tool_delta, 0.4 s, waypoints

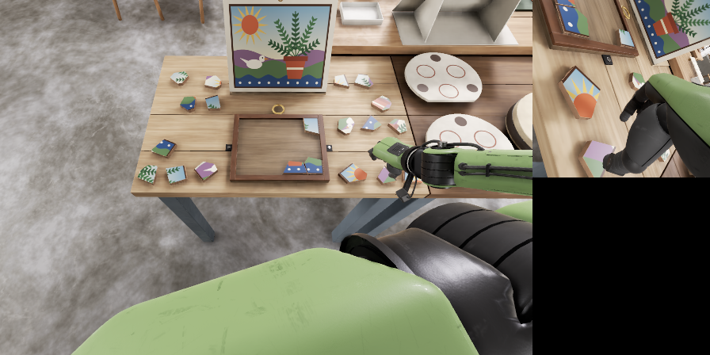R 323 634 344, 28 95 14, -55 4 83, 33, tips 15 14 125, 15 79 125, 6 43 75, -10 40 66. Base. Head -17 64. Camera 683, 0 90 44, 100 0 0

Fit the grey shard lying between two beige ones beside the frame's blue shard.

R500502499500500500500t500500500i500500500m499500500r500500500 B500500490
